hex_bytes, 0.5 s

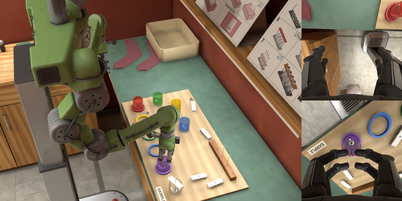R 52 1205 1021, 0 100 0, 22 0 97, 13, tips 19 -15 131, 18 14 130, -18 14 130, -18 -14 130. L -282 1096 1594, 0 100 0, 29 0 -96, 126, tips 18 74 147, 18 -74 147, -18 -74 147, -18 74 147. Base. Camera 1301, -1 65 76, 100 2 0

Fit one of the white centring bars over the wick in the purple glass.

891A6D6907FF7F78FBBC980078480B80088D80180088F8008007738007FC8017FF800800800000800800800800800800800800800800800800800800800
